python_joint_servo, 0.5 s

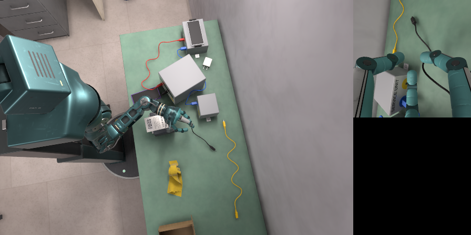R joints -33 -21 116 -91 -66 -97, 416 -30 107, 66 -45 -60, -52 31 -80, 31, tips 0 -24 153, 21 12 152, -21 12 153. Torso joints 698. Base. Camera 327 -204 1253, 3 19 -98, 99 -17 0
arm.servo_j([-0.581, -0.359, 2.024, -1.584, -1.158, -1.686])
arm.gripper.move(0.031)
arm.move_thumb(0.000, -0.024, 0.153)
arm.move_index(0.021, 0.012, 0.152)
arm.move_middle(-0.021, 0.012, 0.153)
torso.move(0.698)
base.move(0.000, 0.000, 0.000)

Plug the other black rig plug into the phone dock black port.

arm.servo_j([-0.195, -0.098, 1.718, -1.494, -1.029, -1.635])
